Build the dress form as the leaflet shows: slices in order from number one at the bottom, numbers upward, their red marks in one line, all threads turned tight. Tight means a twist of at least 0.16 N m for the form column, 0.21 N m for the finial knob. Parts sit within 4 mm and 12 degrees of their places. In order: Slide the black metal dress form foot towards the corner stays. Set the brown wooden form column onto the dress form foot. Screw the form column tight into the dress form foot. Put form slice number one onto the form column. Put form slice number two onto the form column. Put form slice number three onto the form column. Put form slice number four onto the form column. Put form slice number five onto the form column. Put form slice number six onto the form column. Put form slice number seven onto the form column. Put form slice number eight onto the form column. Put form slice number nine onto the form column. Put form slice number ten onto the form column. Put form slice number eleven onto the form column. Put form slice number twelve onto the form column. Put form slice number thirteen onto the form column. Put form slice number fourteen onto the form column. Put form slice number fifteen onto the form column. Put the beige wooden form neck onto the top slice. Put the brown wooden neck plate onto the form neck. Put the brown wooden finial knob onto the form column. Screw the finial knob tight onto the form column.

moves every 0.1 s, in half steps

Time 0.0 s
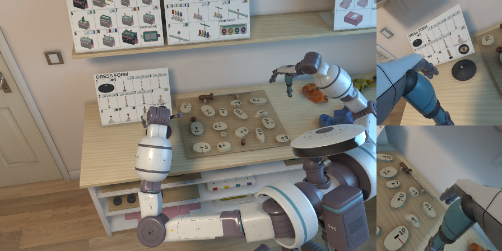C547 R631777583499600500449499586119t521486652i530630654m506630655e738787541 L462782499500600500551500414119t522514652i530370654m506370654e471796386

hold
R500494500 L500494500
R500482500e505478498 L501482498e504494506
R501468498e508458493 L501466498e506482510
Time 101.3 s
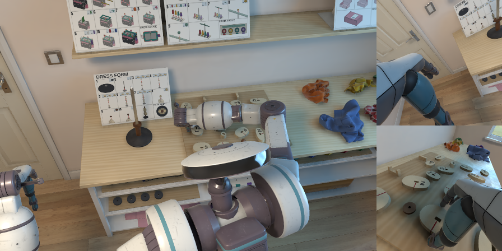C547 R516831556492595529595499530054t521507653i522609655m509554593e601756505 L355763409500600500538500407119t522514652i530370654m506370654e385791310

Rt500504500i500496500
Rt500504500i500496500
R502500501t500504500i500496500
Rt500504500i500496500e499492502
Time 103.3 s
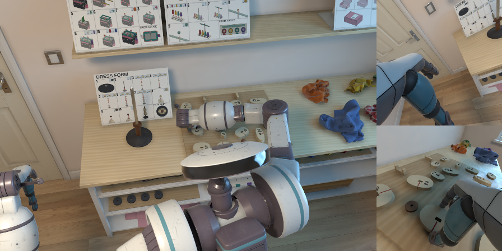C547 R516831556488595528591499542045t521513653i522601655m509555579e604754505 L355763409500600500538500407119t522514652i530370654m506370654e384791310

R504498501500452500500e553476493
R504498501500448500500
R501498503500448500500
R501500503499450502500
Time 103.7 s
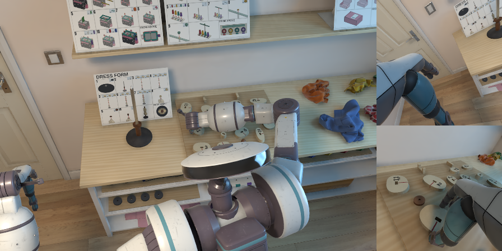C547 R517831556481595523573498568045t521513653i522601655m509556578e615750503 L355763409500600500538500407119t522514652i530370654m506370654e384791310

R501500503499452502500e558482484
R501500503499464502500
R500500500501482503500
hold
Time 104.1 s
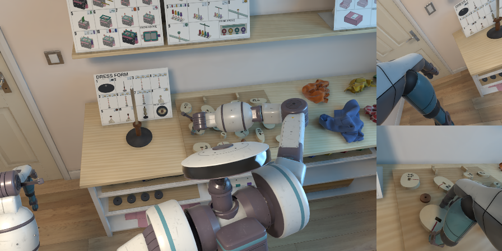C547 R516831557475595517554499584045t521513653i522601655m509556578e623748500 L355763409500600500538500407119t522514652i530370654m506370654e385791310

hold
hold
R502502501t501508500i500493500
Rt501500500i500499500
R500500500t500499500i500501500
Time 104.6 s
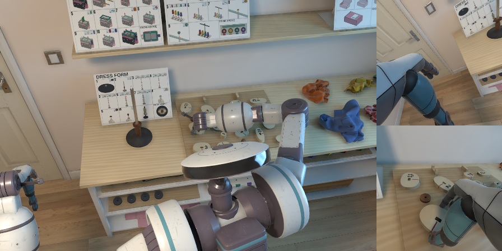C547 R517831557474595517554499584046t522513653i522602655m509556578e624748500 L355763409500600500538500407119t522514652i530370654m506370654e384791310

R500494500
R503472497503504503500t499499500i500501500
R508450494507512511500
R513452487520528523500t500495500i500505500m500500501e524500491
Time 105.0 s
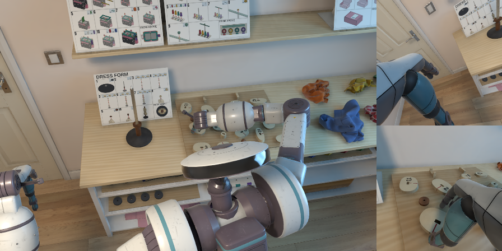C547 R517828556473594519556499583049t521511653i522604655m509556578e626747499 L355763409500600500538500407119t522514652i530370654m506370654e384791310

R516470482529540533500t500493500i500508500m500499506e518518491
R513492468525534527500t500490500i500510500m500500507e511526493
R507502460514520515500i500507500m500500507e506522496
R503506472506508506500i500504500m500500507
